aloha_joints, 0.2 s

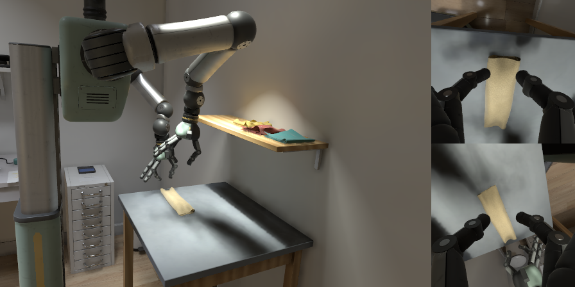R joints 108 5 -117 116 -56 12 32, 356 21 235, -13 3 -99, -96 23 13, 34, tips 0 -27 145, 23 102 129, 0 25 146, -23 103 129. L joints 79 62 -120 121 -51 -28 -34, 367 289 78, 10 -3 -99, 99 9 9, 34, tips 0 27 145, 23 -103 129, 0 -25 147, -23 -100 132. Torso joints 872. Base. Camera -15 -1034 560, 42 88 -22, 91 -42 7
[1.376, 1.079, -2.097, 2.120, -0.898, -0.487, -0.590, 0.27, 0.000, 0.027, 0.145, 0.023, -0.103, 0.129, 0.000, -0.025, 0.147, -0.023, -0.100, 0.132, 1.889, 0.092, -2.045, 2.020, -0.972, 0.216, 0.556, 0.27, 0.000, -0.027, 0.145, 0.023, 0.102, 0.129, 0.000, 0.025, 0.146, -0.023, 0.103, 0.129, 0.872, 0.000, 0.000, 0.000]

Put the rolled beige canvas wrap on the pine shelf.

[1.374, 1.062, -2.095, 2.108, -0.906, -0.487, -0.579, 0.27, 0.000, 0.027, 0.145, 0.023, -0.103, 0.129, 0.000, -0.025, 0.146, -0.023, -0.103, 0.129, 1.846, 0.029, -2.101, 1.985, -0.942, 0.138, 0.499, 0.28, 0.000, -0.027, 0.145, 0.023, 0.103, 0.129, 0.000, 0.025, 0.146, -0.023, 0.103, 0.129, 0.872, 0.000, 0.000, 0.000]
